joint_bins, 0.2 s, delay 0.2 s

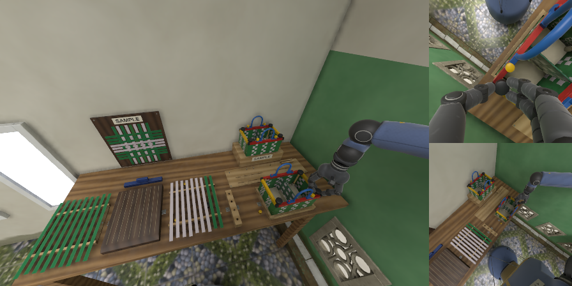R joints 113 75 -128 119 -75 -2 83, 562 -526 172, -2 -1 -100, 65 76 -2, 21, tips 0 -22 176, 15 21 178, -15 22 178. Torso joints 804. Base. Camera 140 -7 829, 76 3 -64, 4 -100 -1

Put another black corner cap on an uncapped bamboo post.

127 128 128 128 129 128 128 11 128 127 129 128 128 128 128 128 128 128 128 128 128
